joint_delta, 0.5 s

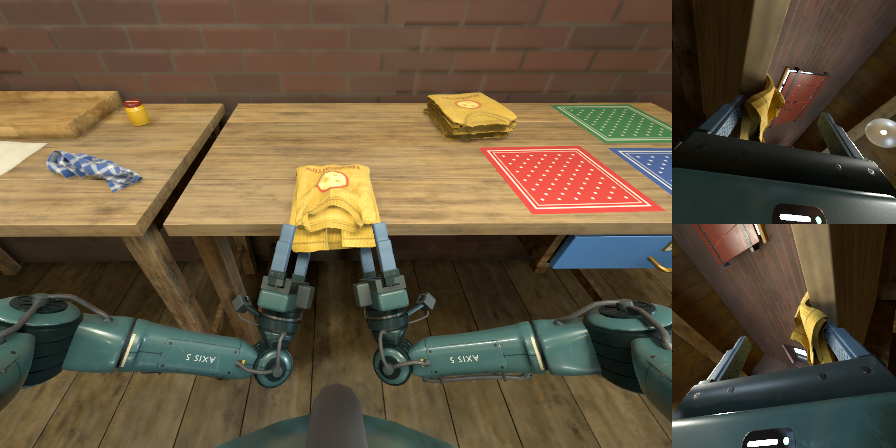R joints 54 26 -109 91 -83 -93 36, 488 -59 838, 75 18 63, 61 15 -78, 100. L joints 55 27 -112 92 -80 -94 38, 489 66 830, 78 -20 60, -58 16 80, 102. Torso joints 267. Base. Head 0 42. Camera 114 0 1201, 74 0 -67, 0 -100 0

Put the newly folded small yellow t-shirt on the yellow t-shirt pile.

R500496500490495496504501 L505493505487486492505499 E500501
